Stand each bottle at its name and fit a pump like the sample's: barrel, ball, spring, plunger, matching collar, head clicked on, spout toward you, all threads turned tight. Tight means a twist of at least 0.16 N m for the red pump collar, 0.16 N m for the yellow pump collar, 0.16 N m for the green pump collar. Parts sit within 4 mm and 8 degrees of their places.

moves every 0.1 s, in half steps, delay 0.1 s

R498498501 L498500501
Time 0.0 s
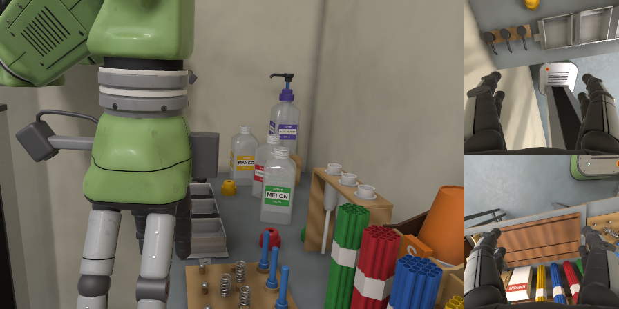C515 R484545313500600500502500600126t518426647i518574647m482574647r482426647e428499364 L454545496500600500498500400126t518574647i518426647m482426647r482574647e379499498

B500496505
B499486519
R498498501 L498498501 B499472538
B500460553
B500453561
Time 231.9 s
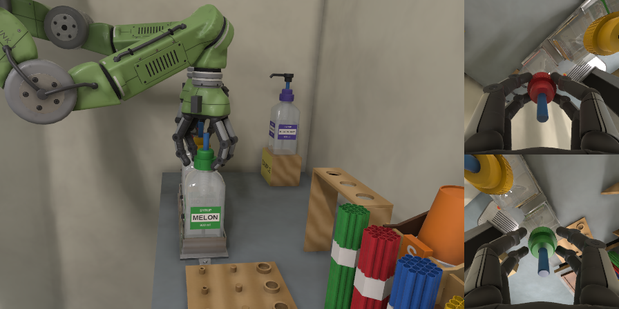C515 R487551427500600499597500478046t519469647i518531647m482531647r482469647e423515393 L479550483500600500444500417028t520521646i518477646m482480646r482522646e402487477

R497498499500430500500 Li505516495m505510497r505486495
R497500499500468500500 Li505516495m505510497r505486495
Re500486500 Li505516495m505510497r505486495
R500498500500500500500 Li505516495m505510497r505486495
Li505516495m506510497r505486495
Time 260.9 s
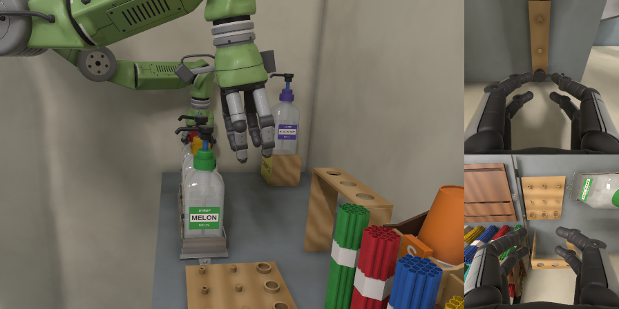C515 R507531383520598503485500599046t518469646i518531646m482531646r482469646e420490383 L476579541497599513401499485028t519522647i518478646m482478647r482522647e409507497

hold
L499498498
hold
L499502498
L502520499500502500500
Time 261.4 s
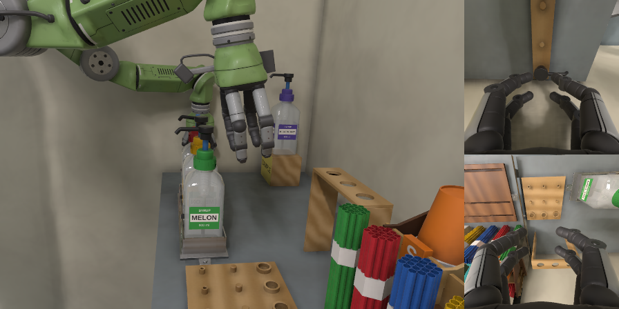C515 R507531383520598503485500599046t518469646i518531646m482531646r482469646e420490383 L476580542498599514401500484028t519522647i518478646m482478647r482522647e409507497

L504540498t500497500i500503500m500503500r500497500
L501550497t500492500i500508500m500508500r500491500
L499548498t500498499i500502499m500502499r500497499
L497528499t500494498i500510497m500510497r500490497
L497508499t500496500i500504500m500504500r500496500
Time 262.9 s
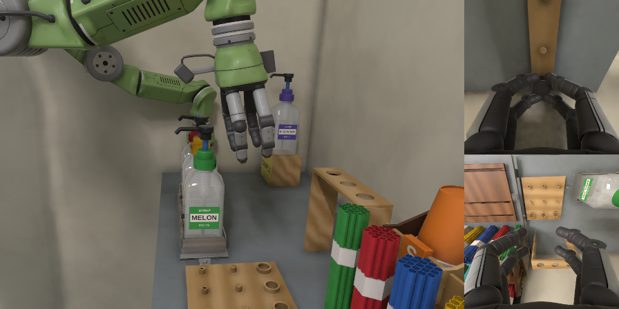C515 R507531383520598503485500599046t518469646i518531646m482531646r482469646e420490383 L476591542498599514401500485006t519511645i518489645m482494643r482507644e412507498

hold
hold
hold
L497478499
L497454495
L498430483
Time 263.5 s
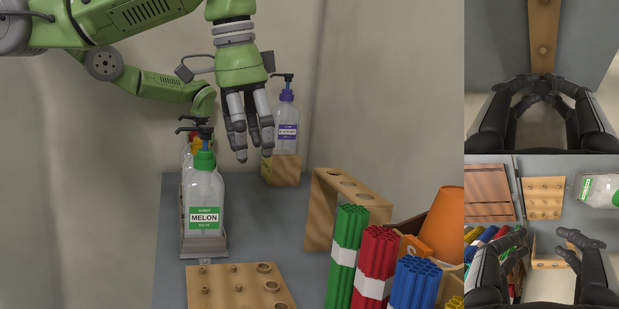C515 R507531383520598503485500599046t518469646i518531646m482531646r482469646e420490383 L476588542498599514401500485006t519511645i518489645m482494643r482507644e411507497

L499414467
L500402449498498501500t499488494i500519491m500509496
L501396433498496501500
L501390424498494501500
L502392421496492500500
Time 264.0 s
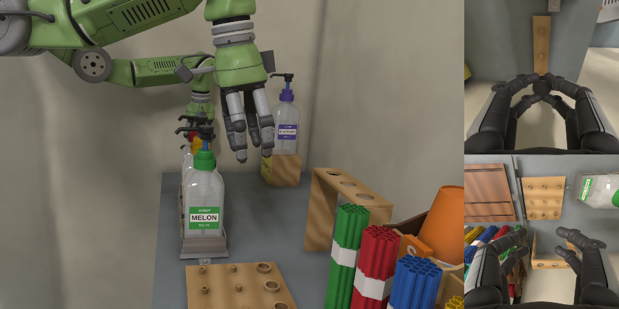C515 R507531383520598503485500599046t518469646i518531646m482531646r482469646e420490383 L477564529499599514401501484006t519511645i518489645m482494644r482507644e406507490

L502396421494490501500
L503400419494488501500
L504406411494488501500
L504414403495490503500
L504430394496490502500
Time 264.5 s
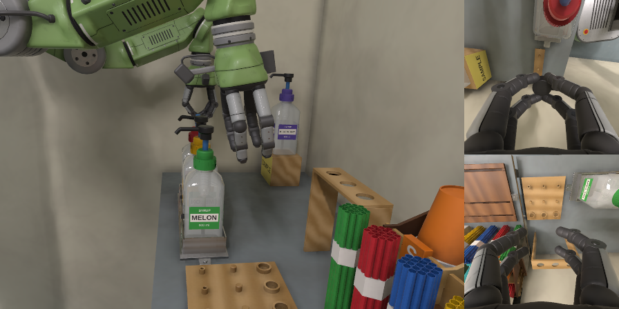C515 R507531383520598503485500599046t518469646i518531646m482531646r482469646e420490383 L478538507499600510403501474006t519511645i518489645m482494644r482507644e407498483

L504442389496492500500i501520490m501509496r501489495
L502458403496494500500
L500474427
L499488461
L498496487
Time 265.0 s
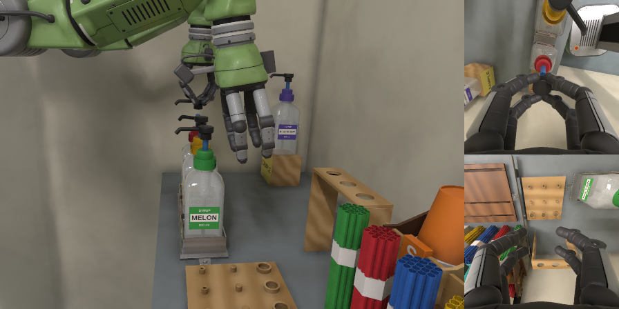C515 R507531382520598503485500599046t518469646i518531646m482531646r482469646e420490383 L479526483498600508405501469006t519511645i518489645m482494644r482507644e408491476

Li501520490m501508497r501489495
L499500503500500500500
hold
L496500502
L496506506493500499500
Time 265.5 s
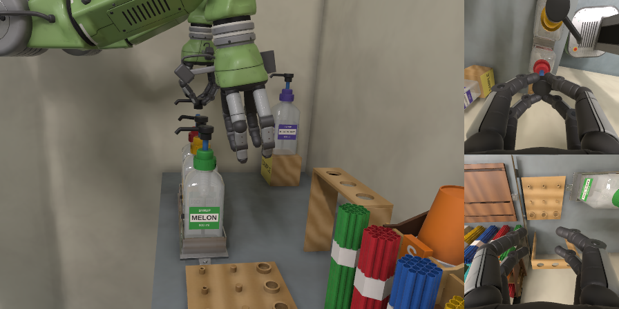C515 R507531383520598503485500599046t518469646i518531646m482531646r482469646e420490383 L479526483498600508405500469006t519511645i518489645m482494644r482507644e408491476

L496512511488500497500
L498516510489500496500i501520489m501509496r501489495e494514510
L498516505t499487493i501520489m501509496r501489495e493508504
L496516502i501520489m501508496r501489495e496508500
L495516498i501520489m501508496r501489495e497508499
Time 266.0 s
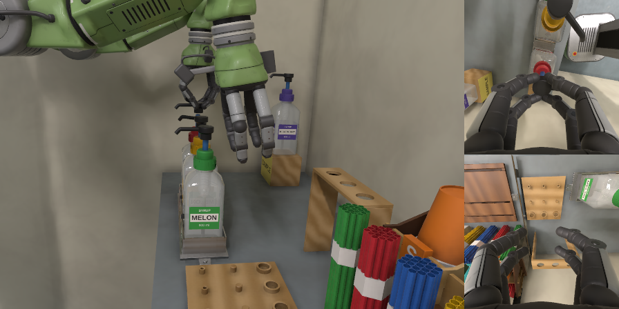C515 R507531383520598503485500599046t518469646i518531646m482531646r482469646e420490383 L479530484500600501405500469006t519511645i518489645m482494644r482507644e407494478

L497514499i501520490m501508496r501489495e497506499
L497516499i501520490m501508496r501489495e497506499
L497520499i501520490m501508497r501489495e497506499
L498520501i501520490m501508497r501489495e497506499
L496522502i501520490m501508497r501489496e496508500
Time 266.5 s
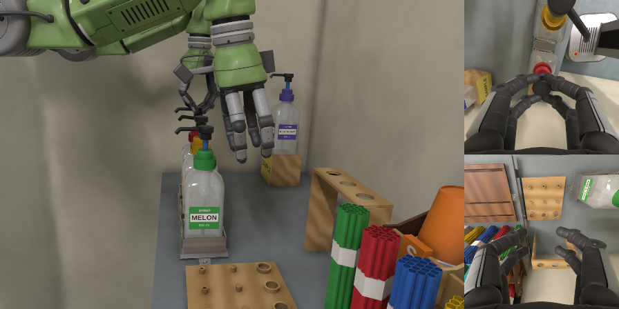C515 R507531382520598503485500599046t518469646i518531646m482531646r482469646e420490383 L479533484500600501405501469005t519510644i518489645m482494644r482507644e406494478

L496524500t498488495i501520490m502508497r501489496e496510500
L496526500t499490496i500518492m500513493r500486493e495512498
L496524500e494510501
L496528500
L496530502
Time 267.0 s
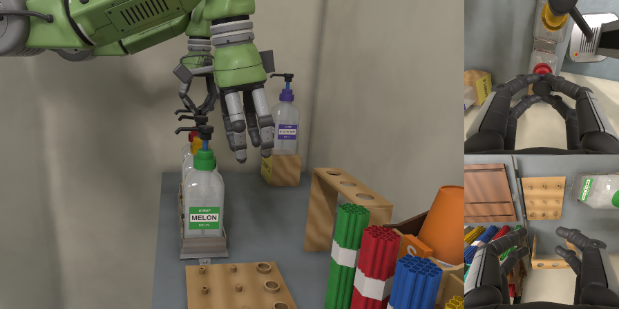C515 R507531382520598503485500599046t518469646i518531646m482531646r482469646e420490383 L479534484501600501405501469006t519511645i518489644m482494643r482507643e406494478

hold
hold
hold
L496520502
L496512502t499492497i500513495m500509497r500489496
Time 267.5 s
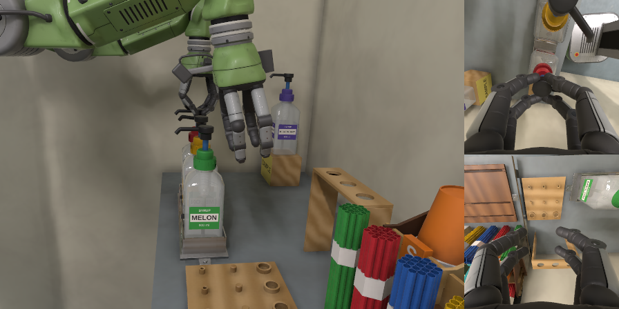C515 R507531382520598503485500599046t518469646i518531646m482531646r482469646e420490383 L479534484501600501405501469006t519511645i518489644m482494642r482507643e406494478

L496506502t500497499i500505499m500503499r500496499
L496500500t500501500i500499500m500500499r500500499
L496498500m500499500r500501500
L496498500t500502500i500499500m500498500r500501500
Lt500502500i500498500m500498500r500502500
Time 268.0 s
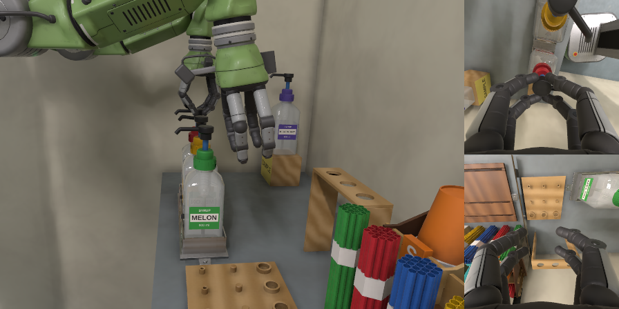C515 R508531383520598503485500599046t518469646i518531646m482531646r482469646e420490383 L479533484500600501405500469010t520513645i518487645m482493643r482509643e405493477

Lt499506500i500494500m500492501r500508501
L497498499t499513501i500487501m500482503r500517502
L497498499497502499500t499512501i500486501m500478504r500517503
L497500499497512499500t500507501i500487501m500479503r500510502
L498500501500522500500i500495501m500490502
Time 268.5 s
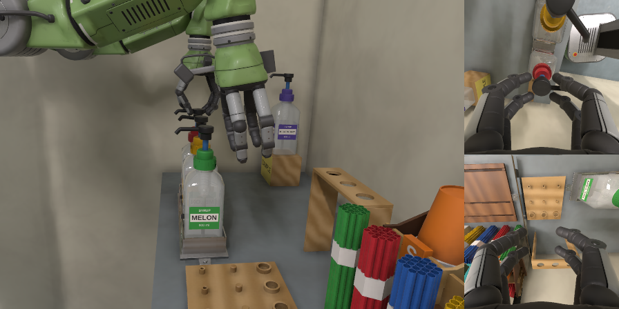C515 R507531383520598503485500599046t518469646i518531646m482531646r482469646e420490383 L479533484500600500404500473038t519526646i518473646m482473646r482525646e405493478

L498500501500526500500i500501500m500500501
L497498499500526500500m500504500
L496498500500528500500i500503500m500504500
L498498501500528500500
L498500501500528500500
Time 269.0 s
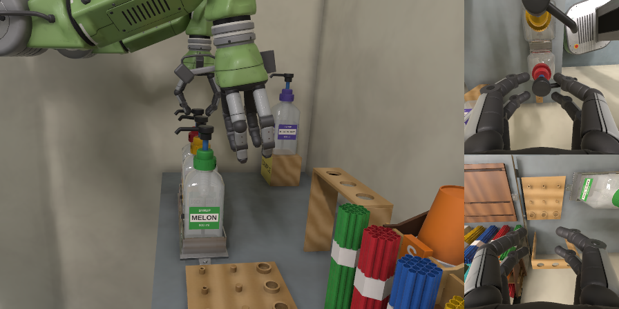C515 R507531383520598503485500599046t518469646i518531646m482531646r482469646e420490383 L479533484500600500400500497037t519526646i518474646m482473647r482526646e405492478

L498496501500526500500m500501500
L498482501500516500500
L497466499499506498500
L498460492499506498500
L499464480500510500500
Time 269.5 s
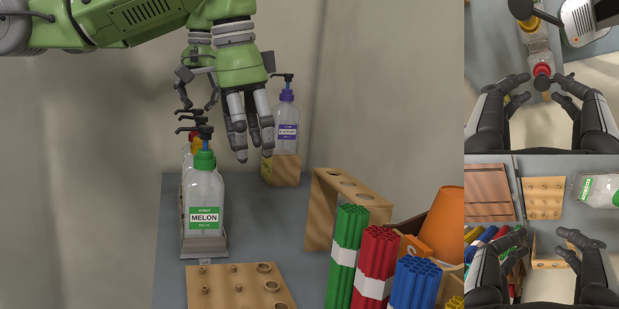C515 R507531383520598503485500599046t518469646i518531646m482531646r482469646e420490383 L479528483501600500401501512037t519526646i518474647m482474647r482526646e405488477

L506474457501520502500
L510486433500528500500
L514494411500536500500
L513500398500538500500
L510500411500526500500
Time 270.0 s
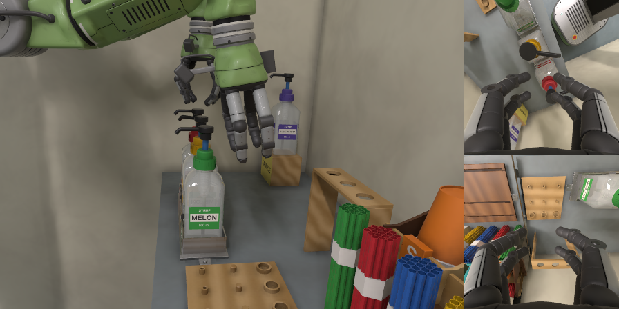C515 R507531383520598503485500599046t518469646i518531646m482531646r482469646e420490383 L482524464500600501407500537037t519526646i518474647m482474647r482526646e409485471

L505500433499512498500
L501500466
L497500490497500499500
Le499480503
Le499480503
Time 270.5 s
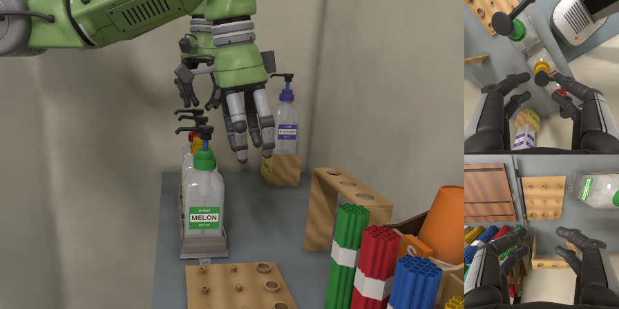C515 R507531383520598503485500599046t518469646i518531646m482531646r482469646e420490383 L483525455500600500409500542037t519526646i518474647m482474647r482526646e410485467

Re502502499 Le496484502
hold
hold
L496516502500502500500
L496530502500504500500
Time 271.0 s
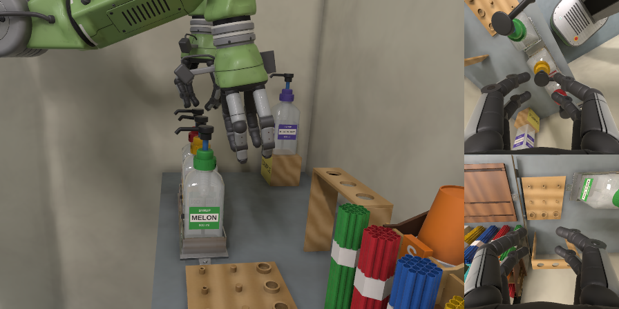C515 R507531382520598503485500599046t518469646i518531646m482531646r482469646e420490383 L483526455500600500410500543037t519526646i518474647m482474647r482526646e410484467

L496540502
L498536501
L498524501500490500500
L498508501500478500500
L498500501500472500500
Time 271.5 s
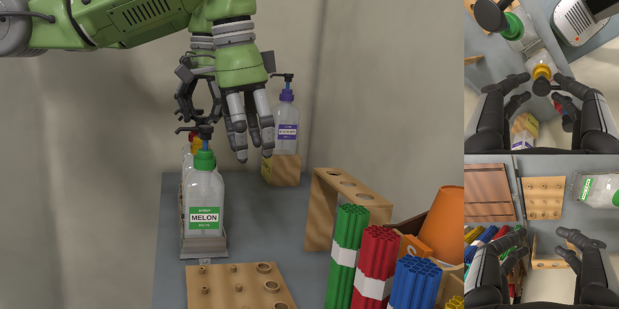C515 R507531383520598503485500599046t518469646i518531646m482531646r482469646e420490383 L483534455499600500407499537037t519526646i518474647m482474647r482526646e409489467

L496498502499470498500
L496498502499470498500
L496498502500470500500
L498498501500472500500
L497500499500472500500
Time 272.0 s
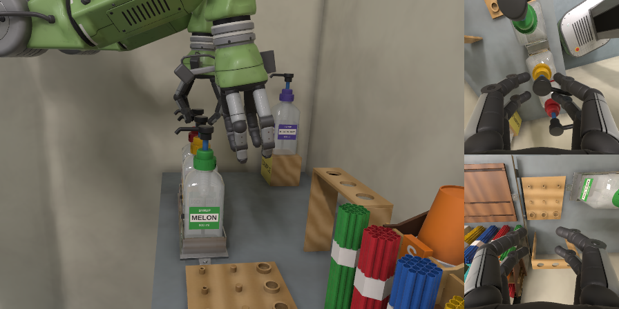C515 R507531383520598503485500599046t518469646i518531646m482531646r482469646e420490383 L483533455500600500401500510037t519526646i518474647m482474647r482526646e410490467

L498498501500472500500
L496498502500470500500
L496498502500472500500
L498498501500472500500
L498498501502472499500
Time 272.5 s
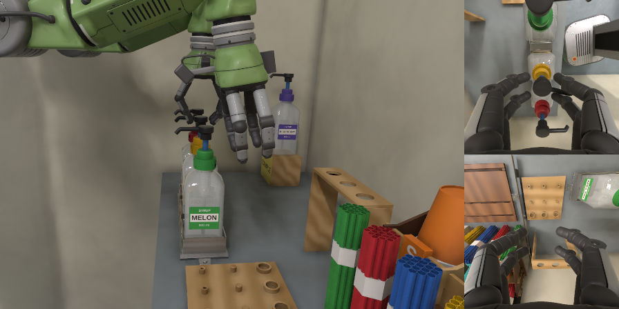C515 R507531382520598503485500599046t518469646i518531646m482531646r482469646e420490383 L483533455500600500401500484037t519526646i518474647m482474647r482526646e410492467

L496500502500470500500
L496498500500472500500
L496498502500474500500
L498498501500484500500
hold
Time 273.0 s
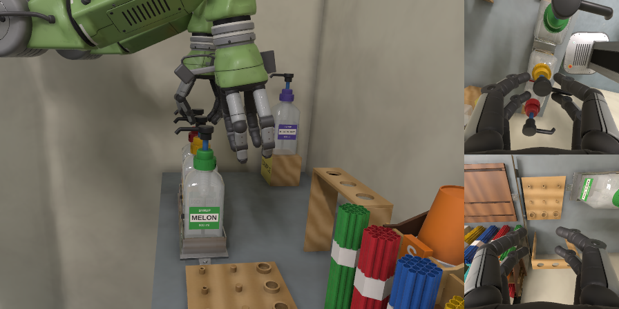C515 R507531382520598503485500599046t518469646i518531646m482531646r482469646e420490383 L483533455499600500408500461037t519526646i518474647m482474647r482526646e411493467

hold
hold
hold
L496500502
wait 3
L496496502
L496490502
L496476502
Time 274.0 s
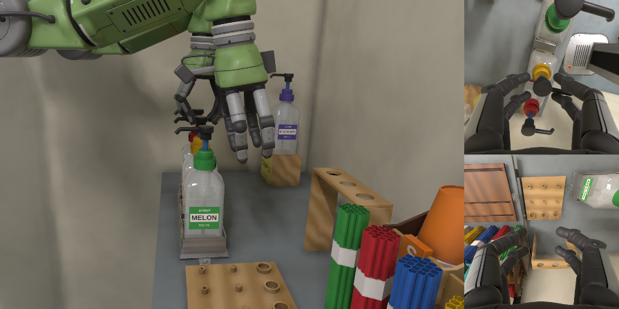C515 R507531382520598503485500599046t518469646i518531646m482531646r482469646e420490383 L483533455499600500408500461037t519526646i518474647m482474647r482526646e411493467

L497462504t500503500i500497500m500497500r500504500
L496458515500506500500t500507500i500493500m500493500r500507500
L494462534502516499500r500507500
L492470566504536500500
L490480594507556501500
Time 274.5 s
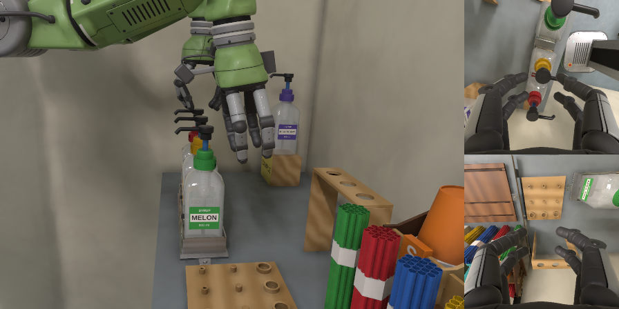C515 R507531382520598503485500599046t518469646i518531646m482531646r482469646e420490383 L483524460500600501405500469049t519532646i518468647m482468647r482532646e410486470

L487494615510576502500
L486504622512588501500
L487510624513596498500
L488514622511600495500
L485516621510600493500
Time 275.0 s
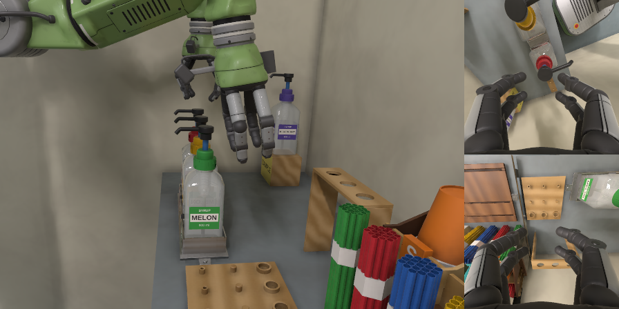C515 R507531383520598503485500599046t518469646i518531646m482531646r482469646e420490383 L480524491505600508410500544050t519533646i518467647m482467647r482533646e403484479

L485518621510596493500
L484522621509592491500e478520537
L485524621506584490500
L486520600505562493500
L489512574504542494500
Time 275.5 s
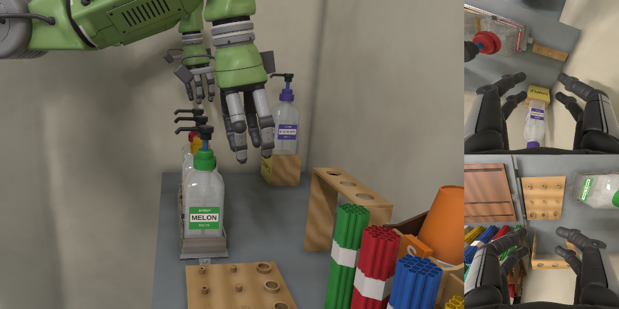C515 R507531383520598503485500599046t518469646i518531646m482531646r482469646e421491383 L477530523519598505471501596050t519533646i518467647m482467647r482533646e398488489

L492508539503522496500
hold
hold
hold
hold
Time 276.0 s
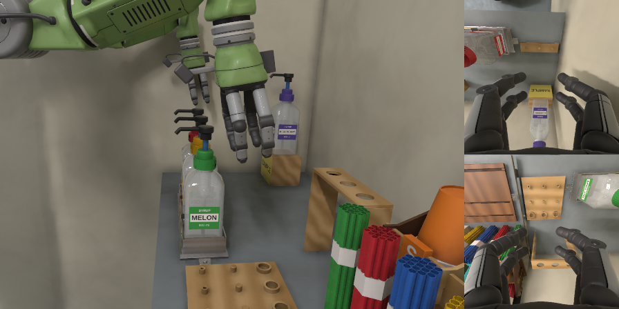C515 R507531383520598503485500599046t518469646i518531646m482531646r482469646e420491383 L476531530521598503485500599050t519533646i518467647m482467647r482533646e398488491

hold
hold
L499500498
hold
hold
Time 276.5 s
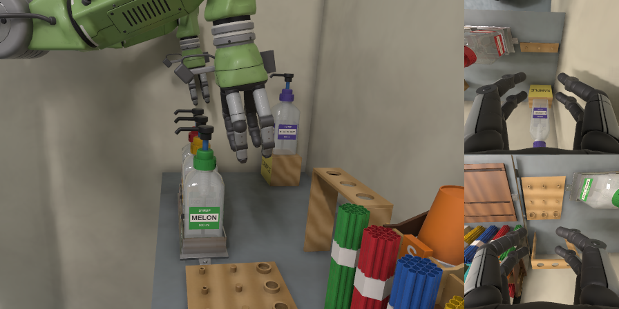C515 R507531383520598503485500599046t518469646i518531646m482531646r482469646e420491383 L477531530521598503485500599050t519533646i518467647m482467647r482533646e398488491

hold
hold
hold
hold
hold
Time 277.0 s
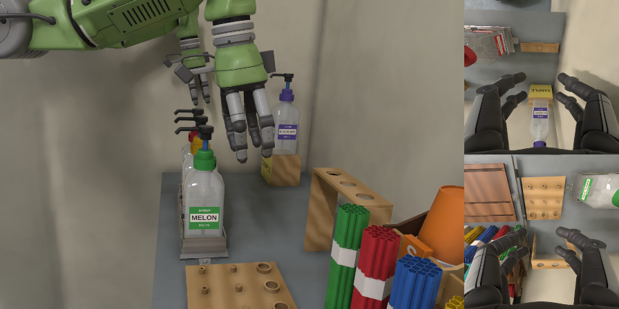C515 R507531383520598503485500599046t518469646i518531646m482531646r482469646e420491383 L477531530521598504484500599050t519533646i518467647m482467647r482533646e398488491

hold
hold
hold
hold
hold
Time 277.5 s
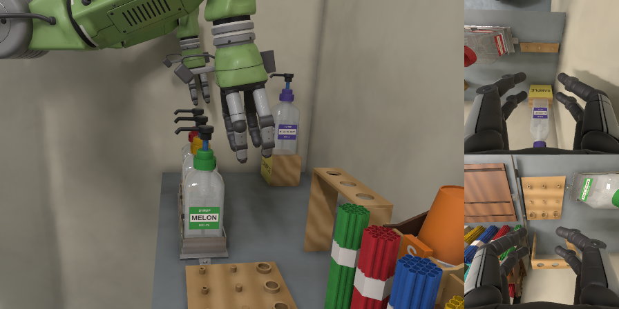C515 R507531383520598503485500599046t518469646i518531646m482531646r482469646e420491383 L477531530521598503484500599050t519533646i518467647m482467647r482533646e398488491

done
